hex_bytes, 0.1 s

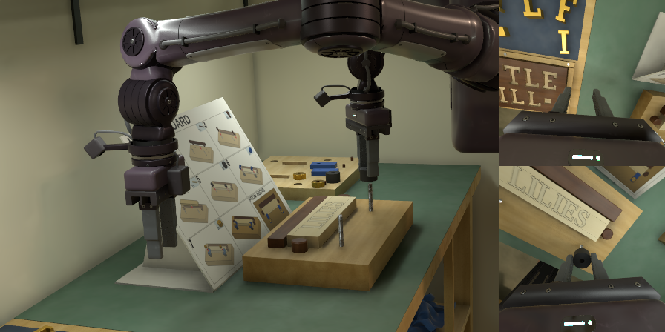R 207 379 1570, 0 100 0, -25 0 97, 33. L -149 368 1139, 0 100 0, 30 0 95, 42. Base. Camera 514, -1 22 97, 100 6 0

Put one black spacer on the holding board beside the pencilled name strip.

7FF7F5825800800800FFF8008008008008008009E2800800800
